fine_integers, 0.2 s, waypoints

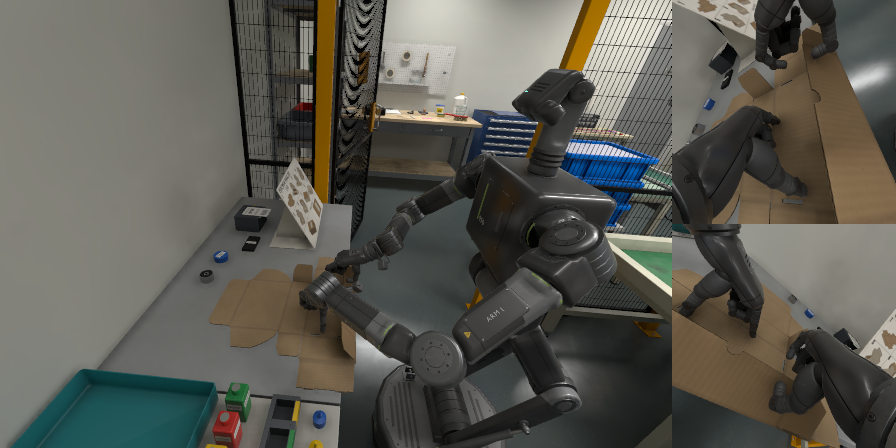R 453 -80 850, 24 0 -97, 97 -2 24, 24, tips 17 20 105, 17 75 108, 6 44 74, -10 40 66, -22 39 60. L 513 44 812, 1 1 -100, -34 94 1, 73, tips 16 12 122, 14 -108 123, 6 -43 75, -10 -41 66, -22 -39 60. Base. Camera 451 715 1523, 3 -87 -49, -100 -6 5
45293,-8011,85047,21115,20748,2574,2422,1745,2015,10546,1665,7471,10787,634,4402,7391,-968,3974,6587,-2151,3872,5953,51276,4396,81195,-5475,30855,144,7281,1573,1244,12250,1423,-10761,12276,627,-4312,7456,-1035,-4052,6592,-2161,-3903,5975,0,0,0

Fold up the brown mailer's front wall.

43602,-8185,87812,20956,20596,2815,2407,1794,2090,10516,1665,7483,10792,635,4410,7391,-1012,3961,6574,-2121,3877,5980,50916,4516,79897,-5426,30937,35,6932,1565,817,12350,1723,-11261,12076,629,-4311,7446,-1043,-4056,6593,-2129,-3914,5968,-6,11,3
